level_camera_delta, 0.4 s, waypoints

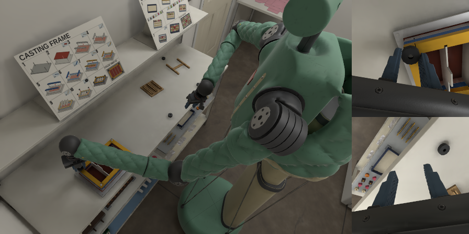R 217 1094 974, -24 96 16, -91 -17 -38, 45. L -349 1125 539, 0 100 0, 88 0 47, 30. Base. Camera 2027, 9 78 62, 99 -12 0

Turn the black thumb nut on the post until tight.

R500500500500499499500 L499500501500536500496 B500500500
